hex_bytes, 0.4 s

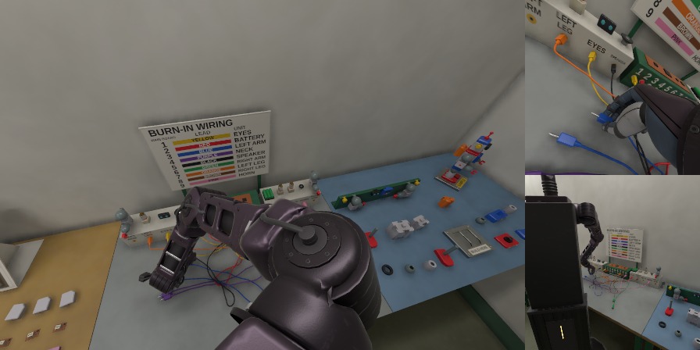R -290 755 262, -10 99 -2, 6 2 100, 7, tips 12 29 105, 21 48 106, 5 49 105, -9 34 51, -18 34 46. Base. Head -60 46. Camera 795, 0 72 69, 100 0 0

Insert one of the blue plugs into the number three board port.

6CC888549A5083CCF6FFF80D8337E37F37E47F28057EA7F480280C7E47FB80F7E6800800800800800
